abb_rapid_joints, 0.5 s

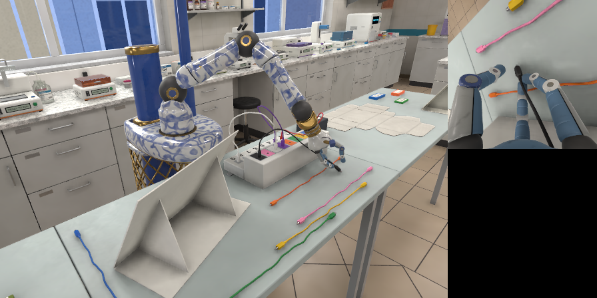R joints -55 56 -26 93 88 18 105, 566 377 37, 40 32 -86, -67 -53 -52, 23, tips 0 -42 149, 7 4 147, -7 4 147. Torso joints 583. Base. Camera 1070 -587 593, -70 58 -42, 65 76 -4
MoveAbsJ [-54.9,56.1,-26.5,93.2,88.0,18.0,104.6], vmax, fine, tool0;
g_MoveTo 22.9;
Set_thumb [0.0,-41.6,149.3];
Set_index [7.2,3.6,147.1];
Set_middle [-7.4,4.3,146.9];
Set_torso [582.6];
Set_base [0.0,0.0,0.0];

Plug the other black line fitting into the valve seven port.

g_MoveTo 10.1;
Set_thumb [0.0,-22.6,149.0];
Set_index [6.5,3.5,146.8];
Set_middle [-6.6,4.1,146.6];
Set_base [0.0,0.2,0.0];
